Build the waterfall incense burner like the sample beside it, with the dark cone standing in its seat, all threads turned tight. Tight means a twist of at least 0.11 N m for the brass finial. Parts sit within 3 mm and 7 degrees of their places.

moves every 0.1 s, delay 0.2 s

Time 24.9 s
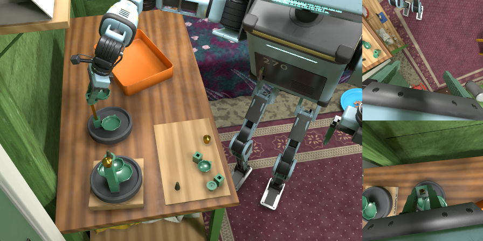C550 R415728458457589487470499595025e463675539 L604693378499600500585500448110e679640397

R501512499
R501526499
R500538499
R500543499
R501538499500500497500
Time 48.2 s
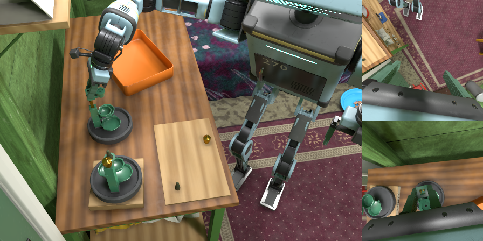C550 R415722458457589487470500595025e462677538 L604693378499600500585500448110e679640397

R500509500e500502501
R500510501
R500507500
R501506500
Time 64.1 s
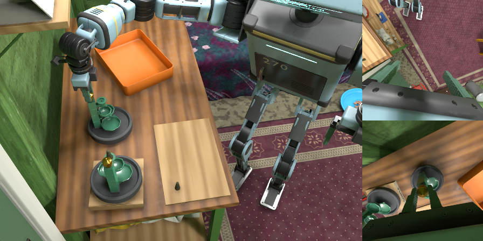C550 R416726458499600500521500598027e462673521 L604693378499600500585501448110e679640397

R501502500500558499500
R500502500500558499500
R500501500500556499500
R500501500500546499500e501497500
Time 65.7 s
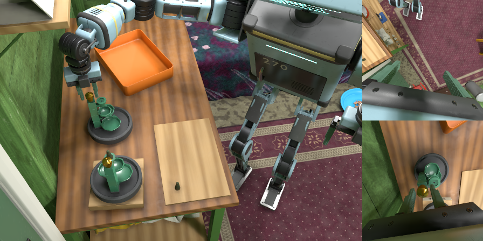C550 R416726459500600500583500555037e462674520 L604693378499600500585501448110e679640397

R500499500500444500500
R500499500499444500500
R499500501499443500500
R500500500500443500500
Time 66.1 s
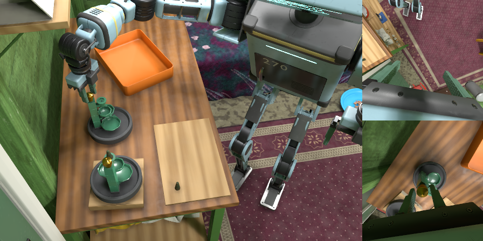C550 R416726458500600500524500597037e462674520 L604693378499600500585501448110e679640397

R500500500500444500500
R500500499500444500500e501499500
R500500500500444500500
R500499500499444500500
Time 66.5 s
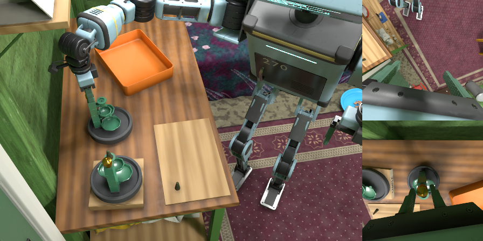C550 R416726459500600500443500582037e462675520 L604693378499600500585501448110e679640397

R500501501499444500500
R500500500499443500500
R500500500500443500500e501498499
R500500500500443501500
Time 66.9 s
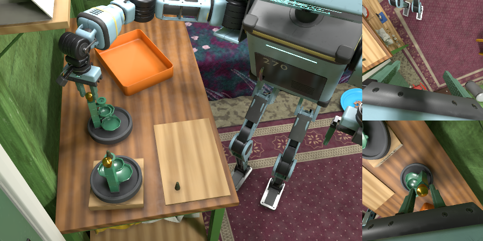C550 R416726459500600500401500512037e462676521 L604693378499600500585501448110e679640397

R500499499500444501500
R500500500500444500500
R500500500500444500500
R500500500500443500500
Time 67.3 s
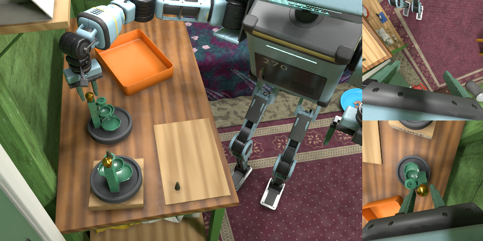C550 R416726459500600500426500433037e462675521 L604693378499600500585501448110e679640397

R500500500500443500500e500499498
R500500500500444500500
R500500500500446500500
R500501500500455500500
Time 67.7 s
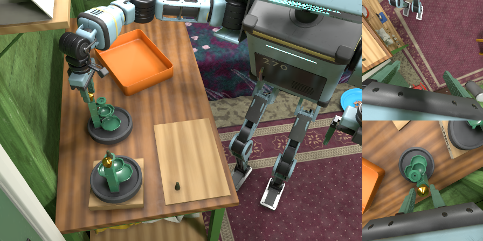C550 R416725459500600500512500401037e462676521 L604693378499600500585501448110e679640397

R500500500500467500500
R500499500500483500500
hold
R500500500500499500500
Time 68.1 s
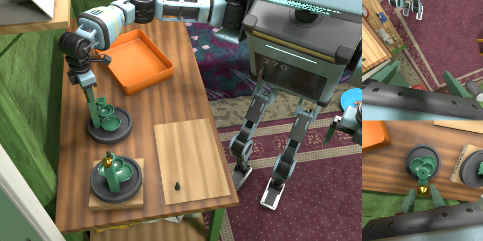C550 R416726459500600500558500419037e462677521 L604693378499600500585501448110e679640397

hold
hold
R500500500500501500481
hold
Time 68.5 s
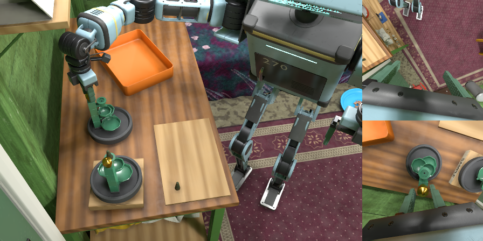C550 R416726459500600500559500419037e462677521 L604693378499600500585501448110e679640397

hold
hold
R500500500500501500500
R500500500500509500500
R500500500500520500500
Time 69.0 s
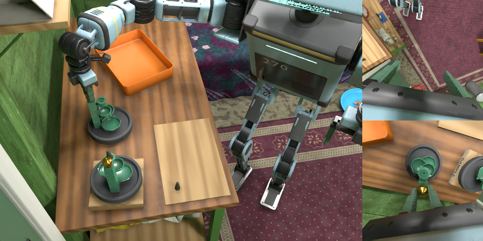C550 R416726459500600500558500419027e461677521 L604693378499600500585501448110e679640397

R499501500500536500500e501498499
R499501500500550500500
R499501500500556500500
R499501501500556500500
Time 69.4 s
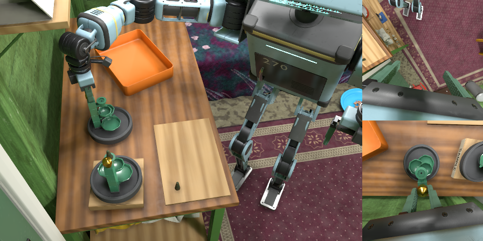C550 R416726459500600500511500401027e462676521 L604693378499600500585501448110e679640397

R500501501500556500500e501497501
R500502501501556500500
R500502501500557499500
R500502501500557499500
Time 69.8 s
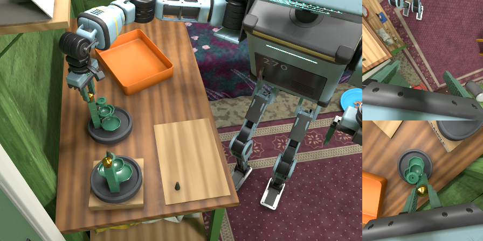C550 R416726458500600500433500426027e462675521 L604693378499600500585501448110e679640397

R500502501501556499500
R500502501501556500500e501496499
R500502501501557499500
R500503501501557499500
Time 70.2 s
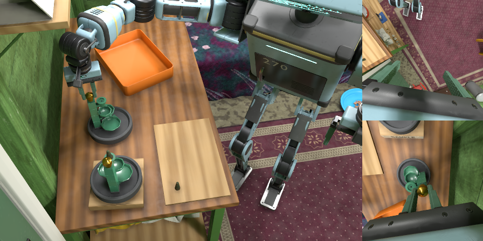C550 R416726458500600499400499491027e462675521 L604693378499600500585501448110e679640397

R500503501501556499500
R500503501500556499500
R500503501500557499500
R500503501500557499500e501496500
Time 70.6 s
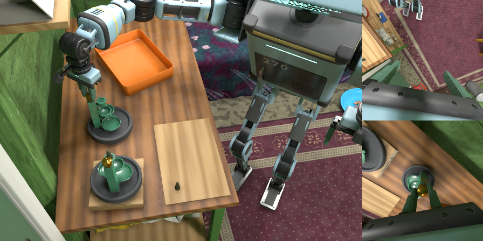C550 R416726458500600500435500576027e462675521 L604693378499600500585501448110e679640397

R500503501500556499500
R500503501500556499500
R500502501500557499500
R500502501500557500500
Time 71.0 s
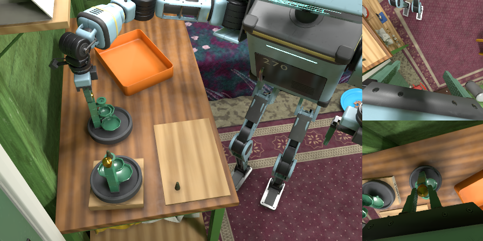C550 R416726458500600500514500599027e462673520 L604693378499600500585501448110e679640397

R500502501501557500500
R500502501501557499500
R500502501500556499500
R500502501500554499500e500498500
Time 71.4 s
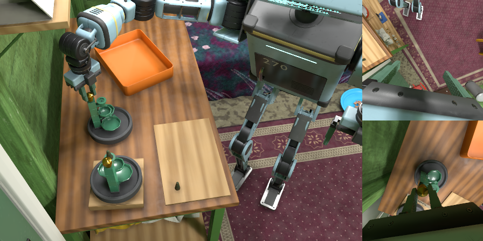C550 R416726459500600500578500563027e462673520 L604693378499600500585501448110e679640397

R500502501501545499500
R500502500501532499500
R500502500500518500500
hold
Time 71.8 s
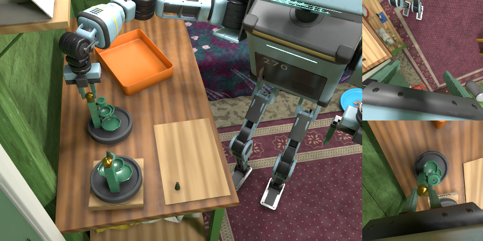C550 R416726459500600500600500491027e462673520 L604693378499600500585501448110e679640397

hold
hold
R500500500500500500500
hold
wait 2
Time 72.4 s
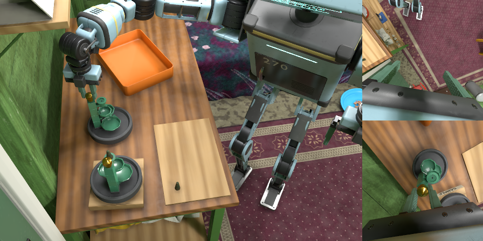C550 R416726459500600500599500485027e462673521 L604693378499600500585501448110e679640397

R500501500500490500510
R500502500500478500500
R500501500500463500500
R500500500500450500500
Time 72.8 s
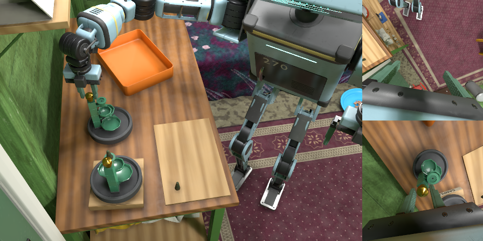C550 R416726459500600500600500500037e462673521 L604693378499600500585501448110e679640397

R500500500500445500500
R500500500500444500500
R500500500500444500500e500498498
R500499500500443500500
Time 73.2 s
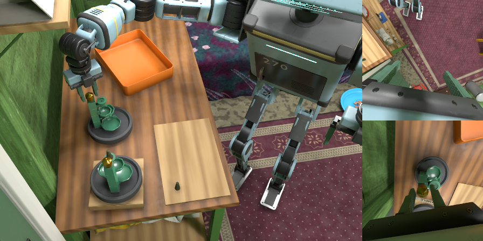C550 R416726459500600500562500578037e462674520 L604693378499600500585501448110e679640397

R500499500500443500500
R500500501500444500500
R499499500499444500500
R500499500499443500500
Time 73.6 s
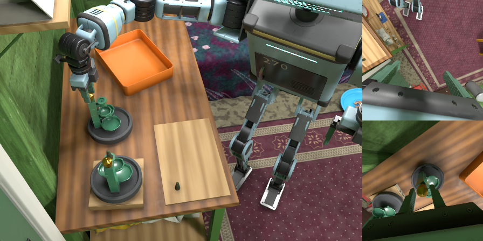C550 R416726459500600500493500600037e462674520 L604693378499600500585501448110e679639397

R500500500500443501500
R500500500500444501500e501499501
R500500500500444500500
R500499499500444500500
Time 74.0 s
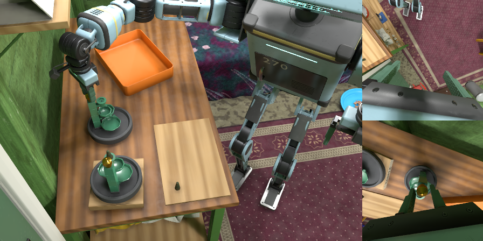C550 R416726459500600500414500552037e462675521 L604693378499600500585501448110e679640397

R500499499500443500500
R500501500500443500500
R500501500500443500500e501499501
R500500500500443500500
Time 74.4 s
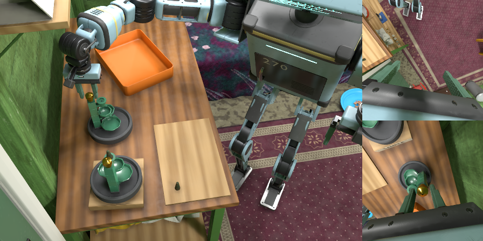C550 R416726458500600500402500480037e462676520 L604693378499600500585501448110e679640397

R500499500500444500500
R500501500500444500500
R500500500500443500500
R500500500500443500500e501500500
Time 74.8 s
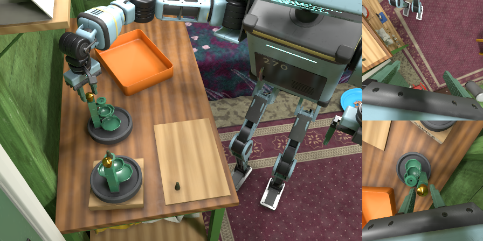C550 R416726458500600500460500408037e462676521 L604693378499600500585501448110e679640397

R500500500500444500500
R500500500500446500500
R500501500500455500500
R500500500500468500500
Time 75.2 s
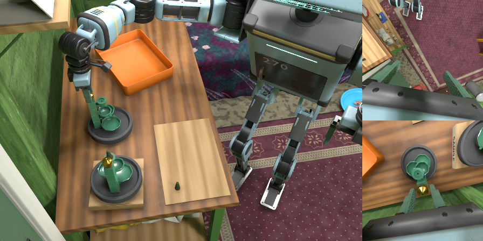C550 R416726459500600500532500405037e461676521 L604693378499600500585501448110e679639397

R500500500500483500500
hold
hold
R500499500500500500481
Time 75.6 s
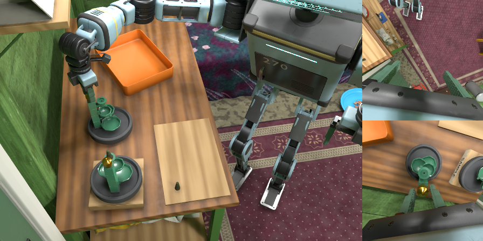C550 R416726459500600500559500419037e461677521 L604693378499600500585501448110e679639397

hold
R500500500
hold
R500500500500502500500
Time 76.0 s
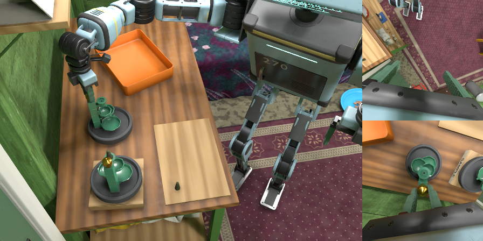C550 R416726459500600500559500419027e461677521 L604693378499600500585501448110e679639397

R500500500500510500500
R500500500500520500500e501496500 Le500501500
R500501500500536500500
R500501500500549500500
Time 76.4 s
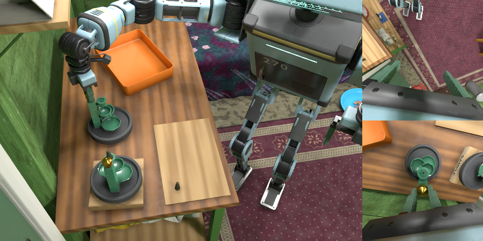C550 R416726458500600500539500408027e462676521 L604693378499600500585501448110e679640397

R500501500500555500500
R500501500500556500500
R500501500500556499500
R500501500500556499500e500498499
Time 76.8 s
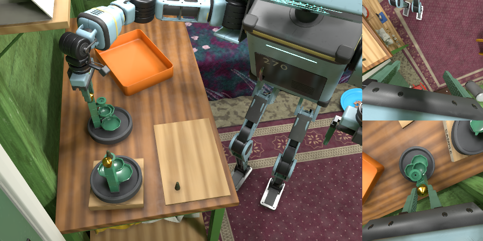C550 R416726459500600500470500405027e462676521 L604693378499600500585501448110e679640397

R500502500500556500500
R500502500501557500500
R500502500501557500500
R500502500500557499500e500497500 Le500500501
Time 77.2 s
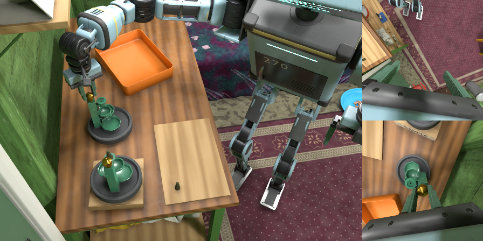C550 R416726459500600500408500460027e462676521 L604693378499600500585500448110e679639397

R500502500500557499500
R500503500500556499500
R500503500501556499500
R500503500501557499500
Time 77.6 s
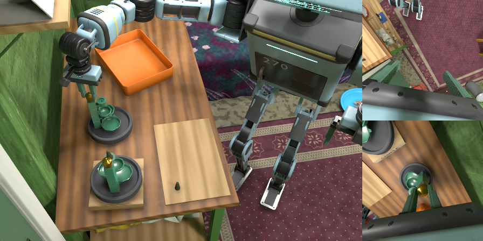C550 R416726458500600500414500551027e462675521 L604693378499600500585501448110e679639397

R500502500500557500500
R500502500500556500500e501497500
R500502500500556500500
R500502500500557500500
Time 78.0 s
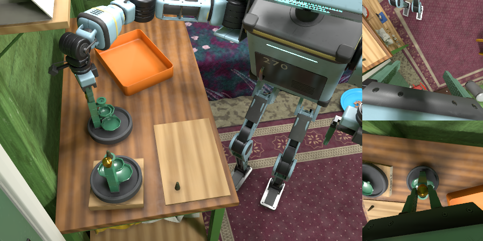C550 R416726458500600500472500596027e462674520 L604693378499600500585501448110e679639397

R500502500500557499500
R500502500500556499500
R500502500500556500500e501496500
R500502500500557500500
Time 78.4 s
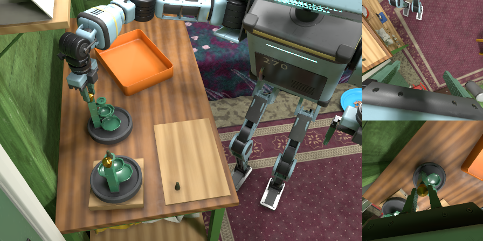C550 R416726458500600500562500579027e462674520 L604693378499600500585501448110e679639397

R500502501500557500500
R500502501500554499500
R500502500500545499500
R500502500500533499500
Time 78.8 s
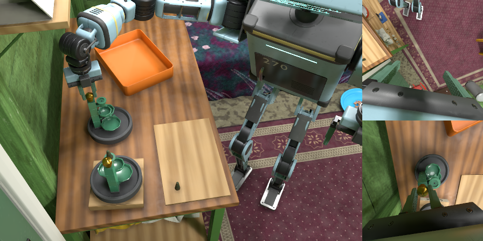C550 R416726458500600500600500509027e462673521 L604693378499600500585501448110e679639397

R500502500501517499500
hold
R500502501500501500500
hold
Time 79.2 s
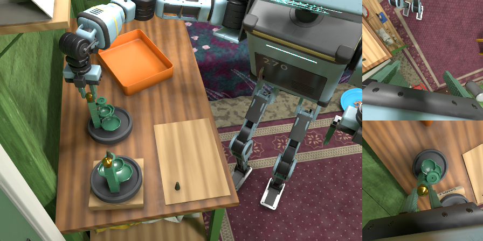C550 R416726458500600500599500486027e462673520 L604693378499600500585501448110e679639397

hold
R500500500500500500500
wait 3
R500501500500490500510
R500502501500478500500
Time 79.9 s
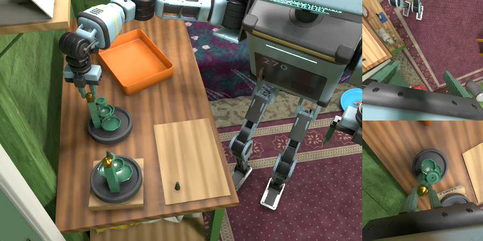C550 R416726458500600500599500487028e462673521 L604693378499600500585501448110e679639397

R500501501500463500500
R500500500500450500500
R500499500500445500500
R500500500500444500500
